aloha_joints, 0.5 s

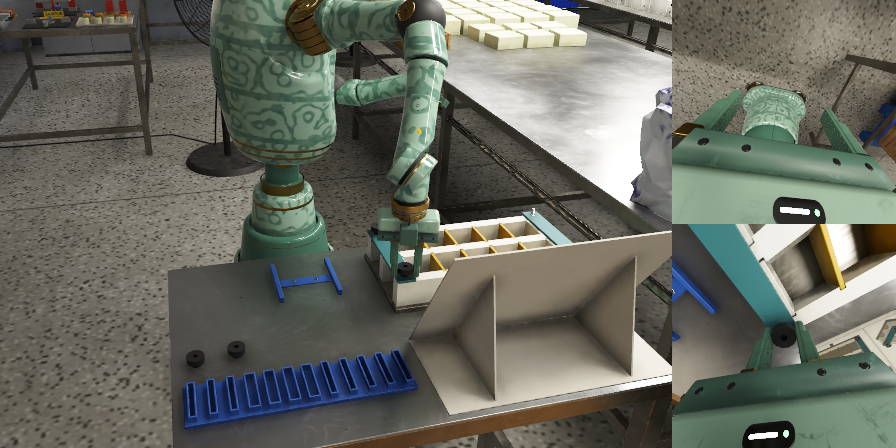R joints -56 123 -56 84 44 44 159, 122 -695 888, 0 0 -100, 95 -32 0, 30. L joints 28 -6 -38 87 63 -139 94, 411 13 836, 0 0 -100, 0 -100 0, 110. Torso joints 377. Base. Camera -263 -1676 1545, 22 86 -47, 97 -24 1
[0.490, -0.099, -0.665, 1.519, 1.105, -2.424, 1.638, 1.00, -0.975, 2.142, -0.980, 1.463, 0.761, 0.764, 2.772, 0.28, 0.377, 0.000, 0.000, 0.000]

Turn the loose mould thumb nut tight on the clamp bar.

[0.490, -0.099, -0.665, 1.519, 1.105, -2.424, 1.638, 1.00, -0.763, 2.077, -1.010, 1.466, 0.513, 0.643, 2.151, 0.39, 0.377, 0.000, 0.000, 0.000]
